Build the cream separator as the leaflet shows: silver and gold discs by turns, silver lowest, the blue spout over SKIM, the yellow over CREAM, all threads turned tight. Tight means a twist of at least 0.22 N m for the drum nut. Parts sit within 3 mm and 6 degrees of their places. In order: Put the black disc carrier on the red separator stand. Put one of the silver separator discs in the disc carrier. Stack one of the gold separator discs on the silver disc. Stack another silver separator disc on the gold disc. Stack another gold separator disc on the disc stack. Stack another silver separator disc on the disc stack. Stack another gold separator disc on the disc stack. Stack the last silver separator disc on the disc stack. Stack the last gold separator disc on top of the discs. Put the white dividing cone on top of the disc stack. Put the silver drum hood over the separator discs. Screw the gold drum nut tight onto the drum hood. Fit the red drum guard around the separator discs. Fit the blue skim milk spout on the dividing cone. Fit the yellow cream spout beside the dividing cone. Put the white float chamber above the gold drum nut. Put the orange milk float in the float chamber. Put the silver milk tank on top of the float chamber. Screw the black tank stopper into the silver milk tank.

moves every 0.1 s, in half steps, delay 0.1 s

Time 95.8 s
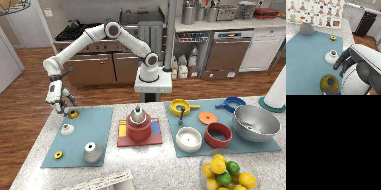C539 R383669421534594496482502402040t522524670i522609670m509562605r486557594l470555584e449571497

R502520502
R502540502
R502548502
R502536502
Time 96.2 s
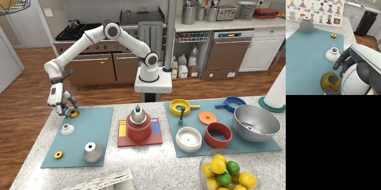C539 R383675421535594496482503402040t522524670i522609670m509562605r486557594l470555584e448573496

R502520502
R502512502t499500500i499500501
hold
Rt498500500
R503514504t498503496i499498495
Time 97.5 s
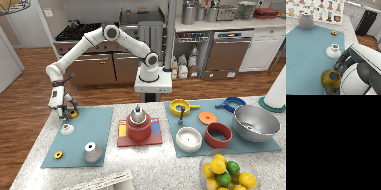C539 R383679421534594496482503402035t524528663i522605663m509562601r486557589l470556581e446575496

R504478501r500500496
R506460501m500500496r500501496l500501497
R512440498m500500496r500501496l500501497
R523430494
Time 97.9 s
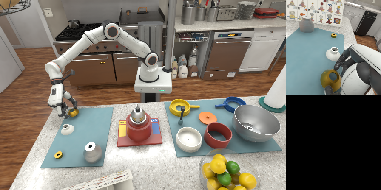C539 R383674421534594496482502402035t524527663i522605662m509562595r486558585l470557577e448573496

R547420487m500500496r499501496l500501497
R570414479
R585418473m500501497r500502498l500501498
R593426471
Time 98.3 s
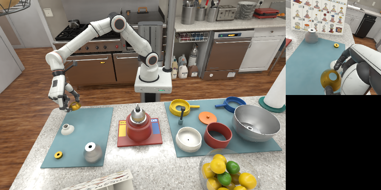C539 R395656417534594496482502402035t524527663i522605662m509562591r486559581l469558573e458564499

R598434468m500502498r500502499l500501499
R600438468
R604444468
R606446467
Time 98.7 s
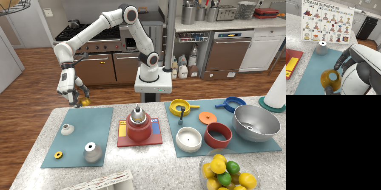C539 R419641409534594496482502402036t524527663i522605662m509565589r486561580l469560572e479552503

R606450467
R606452467
R608456467
R606458467
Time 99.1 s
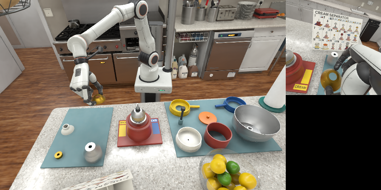C539 R439632402534594496482503402036t524527663i522605662m509565589r486561580l469560572e490548508

R610462465
R608464465500500498500
R610468467
R610472467
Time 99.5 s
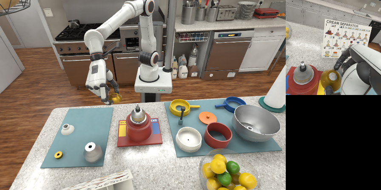C539 R464624394534594497482503402036t524527663i522605662m509565589r486561580l469560572e500546514

R606482467
R596490469
R572504479
R543512487
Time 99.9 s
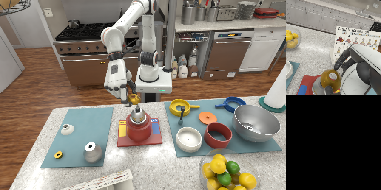C539 R486621387534594497482503402036t524527663i522605662m509565589r486561580l469560572e504545517

R517510495
hold
hold
hold
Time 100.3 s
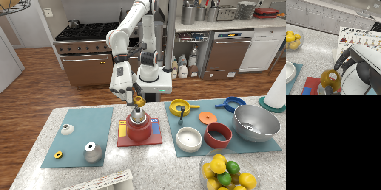C539 R490623386534594497482503402036t524527663i522605662m509565589r486561580l469560572e505545517

R498500502500500498500
hold
R496510503502500500500
R494528503504500501500
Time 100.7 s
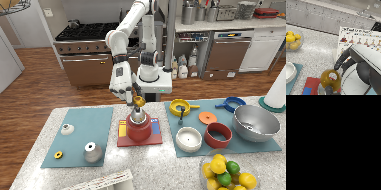C539 R490623386535594497482503402036t524527663i522605662m509565589r486561580l469560572e505545517

R492548503504500501500
R496558503
R498554502
R500540502
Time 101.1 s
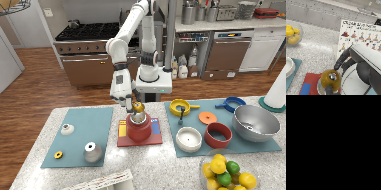C539 R489635386534594499482506402036t524527663i522605662m509565589r486561580l469560572e503546513

R500530502
R500526502
R500518502
hold
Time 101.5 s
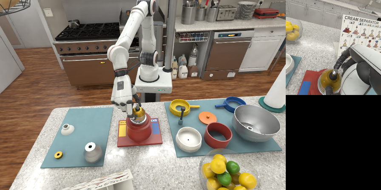C539 R489641386534594499482506402036t524527663i522605662m509565589r486561580l469560572e502546512

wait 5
R498500502
hold
R498498502
R498498502t501525491i503478492r499501499
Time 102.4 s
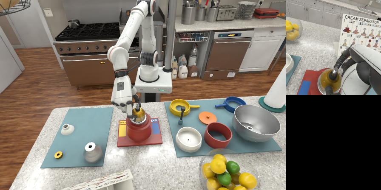C539 R489642387534594499482505402036t524527663i522605662m509565589r486561580l469560572e502546512

hold
Rt501519494i503483495
R500500502t500507499i501494499r501500500
Rt499499501i500501501
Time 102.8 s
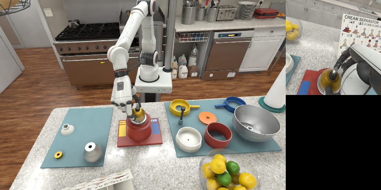C539 R488641387534594499482505402036t525527663i522605662m509565589r485561579l468560572e502546512

R500502502t499499503i500502503
Rt499499504i499503505
Rt500498505i500502505
R500496502t500498505i500502505
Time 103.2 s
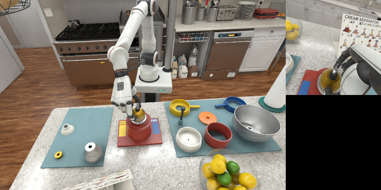C539 R488642387534594499482505402040t524525668i522608668m509565589r487561579l469560572e502546512

R500478502t500497504
R500456502
R500428500t499501499m500499504r499499502l500499502
R500412500t498501498m500498510r500495505l501496504
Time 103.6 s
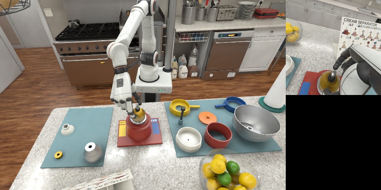C539 R489635387534594499482505402043t524522672i522609671m509564589r486561580l469560572e503546513

R500418502t498501498m500497511r499499507l500498506
R498436502m500499510r500499505l502497505
R498464500i499500500m500500506l501499507
R500488500502500500500m500500504r500500503l501499506
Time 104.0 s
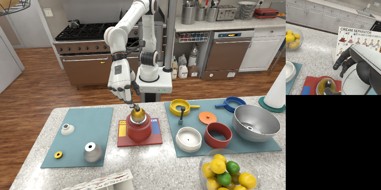C539 R488619387534594499482505402040t522524669i522609671m509562603r486558587l470555580e504545517

R500500502r500500503l500501504
Rr500500503l501500502
Rr500500503
Rr500500503
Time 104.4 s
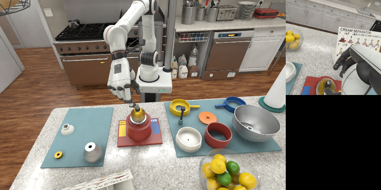C539 R488619387534594499482506402040t522524669i521609671m509561605r486558591l470555585e504545517

Rt500499501i501502501m499500502
Rt500490505i503507505m499502517
Rt501479508i505525508m498515545
Rt499470505i508531505m499555564r500499501
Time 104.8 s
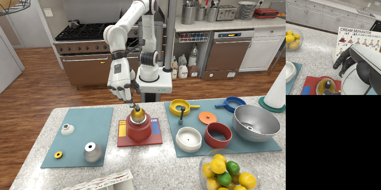C539 R488619387534594499482506402051t522517673i523616675m508562618r486558593l470555585e504545517

Rt496475501i508525500m501581549
Rt502483498i507511498m502556522
Rt501493498i504505499m501529501
Rt501497499m501513499
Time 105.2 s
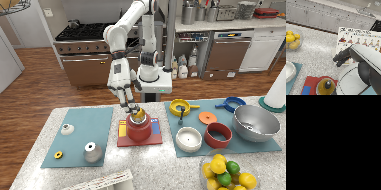C539 R488619387534594499482506402135t522486676i533647677m509638679r486557594l470555585e504545517

hold
hold
hold
R474502502499498504500t500505501i500496501m500498500
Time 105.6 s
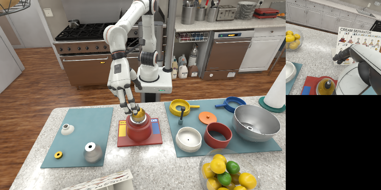C539 R488619387534594499482506402136t521484675i534649677m509649678r486557594l470555585e504545517

R444506503499498508500t500513502i500490501m500493500
R416516505500500510500t500517501i500486500m500488500
R400526506500500512500t500514500i500488500m500487500
R392532507500500510500t500511500i500489500m500488500
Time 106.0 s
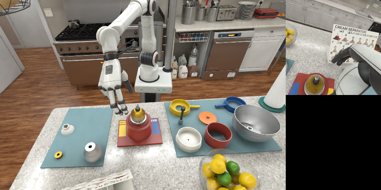C539 R474622387528596499482504402116t522500677i534635678m509639678r486557594l470555585e503546514

R392534507500500510500t500512500i500487500m500488500
R392538507500500510500t500515500i500488500m500488500
R391538505500500510500t500513500i500488500m500488500
R391540505500500510500t500510500i500488500m500488500
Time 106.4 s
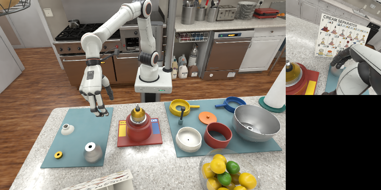C539 R447631388521598499483503402079t522519677i534618678m509621678r486557594l470555585e493548504

R394540506500502512500t500509500i500488500m500488500
R394542506500502512500i500495500m500488500
R394542506500500510500t500501500i500496500m500495500
R394544506500500510500t500497500i500499500m500501500
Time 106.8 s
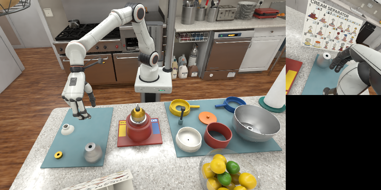C539 R425639389515599500483502402059t522527677i534607678m509607678r486557594l470555585e485551499

R396546506498500512500t500505499i500495499m500498499r500500499l500500499
R398548506498502512500t500501500i500499500m500497500r499500500l500501500
R400550506498502512500t500505500i500498500r500500499l500500499
R408554504498500512500t501512498i499494499m500494499r500501496l500501497
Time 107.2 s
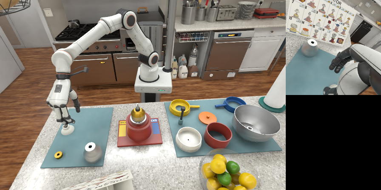C539 R402650390508600500483501402056t522528676i534604678m509605677r486557593l470556584e473558492

R420554504498500512500t500499500i500501500m500500501r500500501l501500500
R448546504500502510500t499495501m500502501r500500502
R474534502499502508500l500500502
R492516499m500501500l500500501
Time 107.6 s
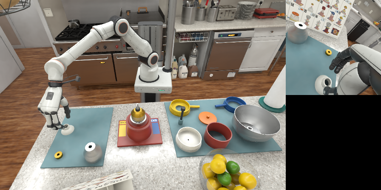C539 R386662391502600500483500402055t521529677i534605678m509605678r486557594l470556584e463566487

R500502500499500504500
hold
hold
R502498502
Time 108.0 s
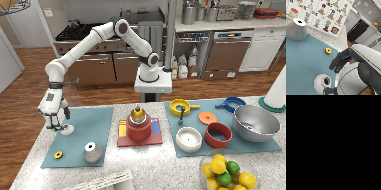C539 R385663391500600499483499402057t521527677i534605678m509605678r486557594l470556585e462566487

hold
hold
R504498501
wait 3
R503512504
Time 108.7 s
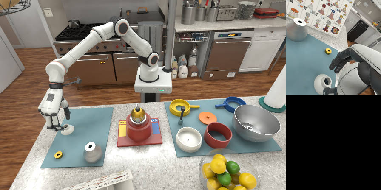C539 R385663391500600499483499402057t521527677i534605678m509605678r486557594l470556585e462566487

R503528506
R503534504
R500526502
R502514502
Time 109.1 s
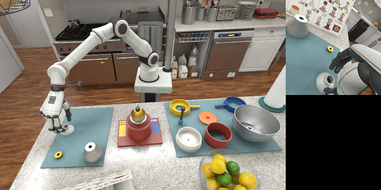C539 R386669391500600499483499402057t521527677i534605678m509605678r486557594l470556585e461568486

hold
hold
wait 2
Rt500507500i500495501m500494500
Rt500513500i500490501m500488500
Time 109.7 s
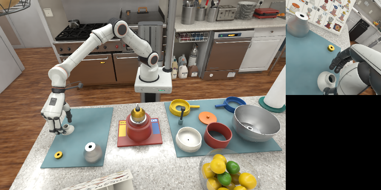C539 R386670391500600499483499402056t521528677i534605678m509605678r486557594l470556585e461568486

Rt500513500i500488500m500487500
Rt500512500i500487500m500488500
Rt501503499i500496499m500498499r500500499l500500499
Rt501507498i499496499m500497498r500500496l500500497
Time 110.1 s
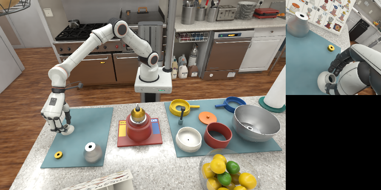C539 R386670391500600499483499402027t521542677i534590679m509591679r486557594l470556585e461568486

Rt501512496i499496498m499494497l501501496
Rt500511497i499495498r500500496l501501496
R503492504t500508498i500495499r500500496l501501496
R503480504r500500496l501501497
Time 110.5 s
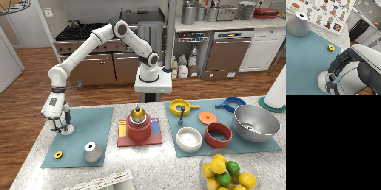C539 R386670391500600499483499402025t522544676i533589677m509591678r486557589l470556581e461568486

R506462501r500501496l501501497
R512444500r500501496l500501497
R531428501
R555414500r499501496l500501497
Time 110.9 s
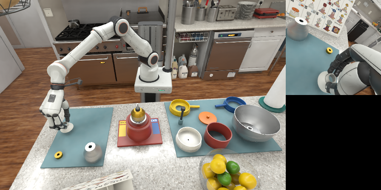C539 R387663391500600499482499402025t521544676i534589678m508591678r486558584l470558576e463565487

R575412498l500501497
R587418499t500510497i499495498r499502498
R593428498t500512497m500494498r500502499
R599432497i499494498m500493498r500502499
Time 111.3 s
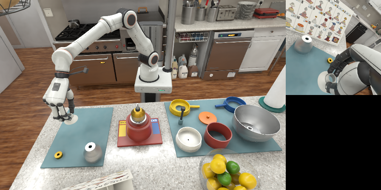C539 R401645390499600498482498402025t521544676i534588678m508590678r486559580l469559573e475556494

R601438498t501513497
R603442498
R607446498
R607450498
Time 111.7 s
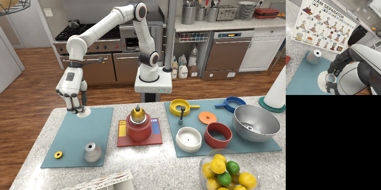C539 R423632390499600498482498402024t521544676i534588677m509590678r486561580l469559572e489549502

R607452498
R607454496
R611458497
R609462497
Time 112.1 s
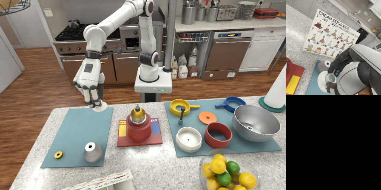C539 R449620388499600499482498402024t521544676i534588677m509590678r486561580l469559572e502546514

R611466497
R613468497
R609474497
R601484496
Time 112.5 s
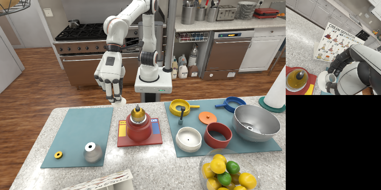C539 R474613388499600499482499402024t521544676i534588677m509590678r486561580l469559572e506545521

R583498497
R557510499
R528514500499498496500
R508508501
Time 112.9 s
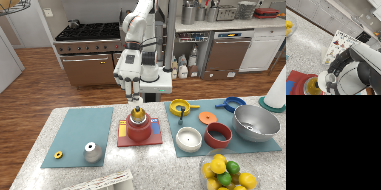C539 R490613387499600499482499402024t521544676i534588677m509590678r486561580l469559572e507545523

Rt501510498i499495499m500494498
Rt501507498i499496499m500495498
hold
Rt501508498
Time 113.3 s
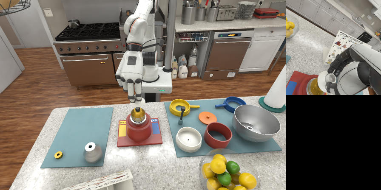C539 R490614387500600499483499401025t521543676i533588677m509590678r486561580l469559572e507545523

hold
R496500501
hold
hold
hold
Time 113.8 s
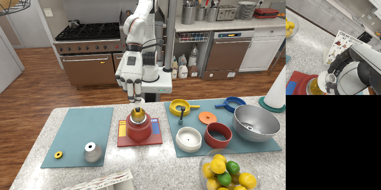C539 R490614387500600499483499401025t521543676i533588677m509590678r486561580l469559572e507545523

R501518504498500502500
R501540506497500505500
R501554506499500504500t500509498
R499554504
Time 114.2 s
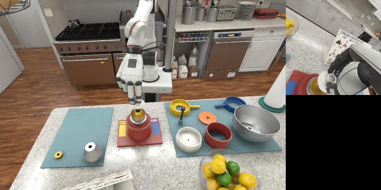C539 R490620387498600498483497401025t521543676i533588677m509590678r486561580l469559572e507545524

R498546502
R500534502
R500524502
R500520502
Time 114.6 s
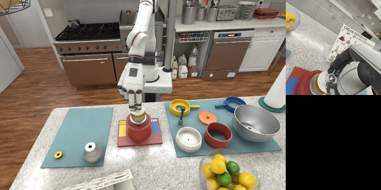C539 R490629387498600498483498401025t521543676i533588677m509590678r486561580l469559572e507545523

hold
hold
R498498502
hold
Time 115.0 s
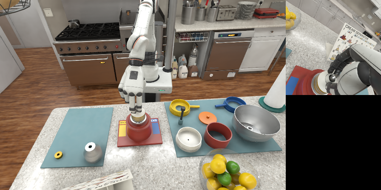C539 R490632387498600498483498401025t521543676i533588677m509590678r486561580l469559572e507545522

hold
hold
R500500502t501506499i500497500m500497499
R500502502t500502500i500499500m500499500
Rt500499500i500501500m500501500
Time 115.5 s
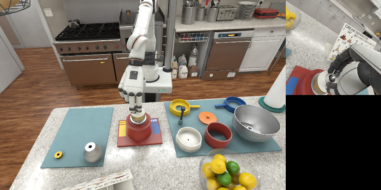C539 R490632387498600498483497401025t521543676i534588678m509590678r486561580l469559572e507545522

R498502502t500499500m500501500
Rt500498500i500502500m500502500
R498496500t500498500i500503500m500502500
R500480500t500494500i500506500m500505500r500499502l500499502
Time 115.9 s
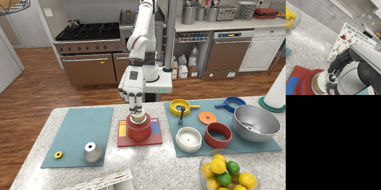C539 R490632387498600498483498401029t521541677i534590678m509592678r486561580l469559572e507545522

R500462502t501489500i500511500m500510500r500498506l501497504
R500446502t501485500i500515500m500515500r500498505l501497507
R494444499t501483500i500517500m500517500r500498509
R471470484t500483500i500518500m500517500
